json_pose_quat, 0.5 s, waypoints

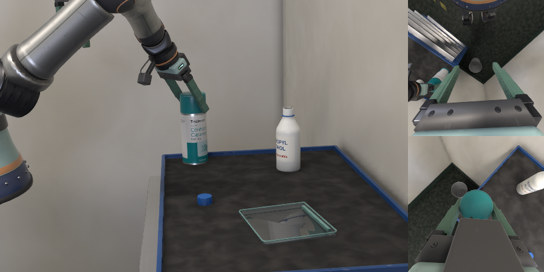R 503 -298 144, 53 -7 -85, -14 -99 0, 64. L 343 -50 307, 0 0 -100, 0 100 0, 80. Camera -534 -1272 429, 72 65 -25, 67 -75 -4
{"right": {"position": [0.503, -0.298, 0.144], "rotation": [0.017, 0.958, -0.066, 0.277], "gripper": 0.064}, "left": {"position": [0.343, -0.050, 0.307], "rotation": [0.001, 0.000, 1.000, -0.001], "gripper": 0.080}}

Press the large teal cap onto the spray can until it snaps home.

{"right": {"position": [0.503, -0.300, 0.152], "rotation": [0.010, 0.962, -0.067, 0.265], "gripper": 0.057}, "left": {"position": [0.344, -0.051, 0.308]}}
